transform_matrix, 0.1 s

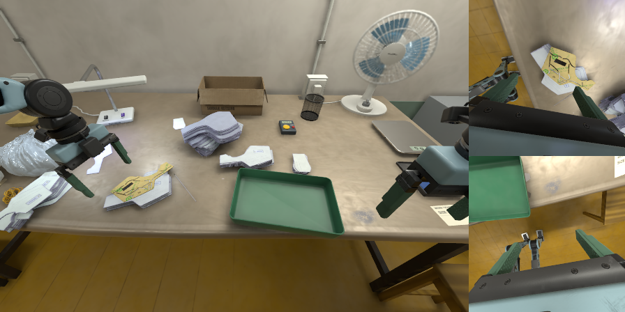R 403 -303 199, 0 0 -100, 0 -100 0, 110. L 542 338 110, -5 -20 -98, 93 -36 2, 110. Camera 223 2 480, 73 2 -68, 3 -100 0
right matrix: 1.000 -0.001 0.001 0.403 -0.001 -1.000 0.000 -0.303 0.001 0.000 -1.000 0.199; gripper: 0.110
left matrix: 0.355 0.933 -0.053 0.542 0.913 -0.359 -0.195 0.338 -0.201 0.021 -0.979 0.110; gripper: 0.110

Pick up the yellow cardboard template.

right matrix: 1.000 -0.001 0.001 0.403 -0.001 -1.000 0.001 -0.303 0.001 -0.001 -1.000 0.199
left matrix: 0.205 0.978 -0.037 0.558 0.953 -0.208 -0.220 0.332 -0.223 0.010 -0.975 0.087
